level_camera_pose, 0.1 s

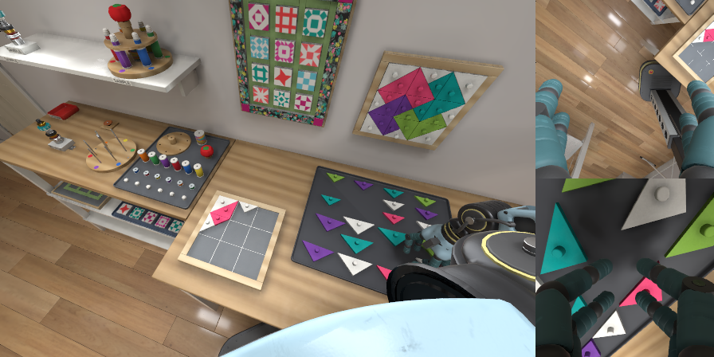R 424 616 202, -11 99 -2, 22 0 -98, 21, tips 19 -19 131, 19 19 131, -19 19 131, -19 -19 131. L -516 133 176, 0 100 0, 93 0 36, 112, tips 19 66 131, 19 -66 131, -19 -66 131, -19 66 131. Base. Head -21 52. Camera 685, 0 79 61, 100 0 0
R606654301489599498522500402021t500500500i500500500m500500500r500500500 L371533294500600500593500536112t500500500i500500500m500500500r500500500 B500500500 E500500

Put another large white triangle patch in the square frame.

R619655297489599500500500400021m500499500r500501500
